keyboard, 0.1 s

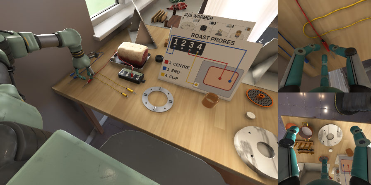R 521 293 21, 0 100 0, -64 0 77, 142, tips 0 -82 147, 71 41 147, -71 41 147. L -316 518 546, 0 100 0, 91 0 -41, 28, tips 0 22 147, 19 -11 147, -19 -11 147. Base. Head 25 51. Camera 1416, 0 78 63, 100 0 0

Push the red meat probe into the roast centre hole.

L> f5 x1
